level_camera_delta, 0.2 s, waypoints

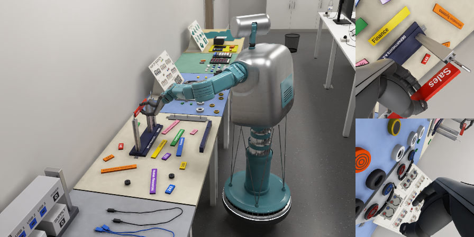R 260 873 2385, -65 32 69, -72 1 -69, 27, tips 15 17 124, 15 76 125, 7 44 74. L -247 768 1594, -97 1 25, -1 -100 1, 22, tips 15 -26 124, 21 -62 125, 4 -63 125. Base. Camera 1005, -3 47 88, 100 6 0

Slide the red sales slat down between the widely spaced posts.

R500500500500500500499t500501500i501501500m500500500 L501504500500499501485t502480494i499512496m500507497 B500500500
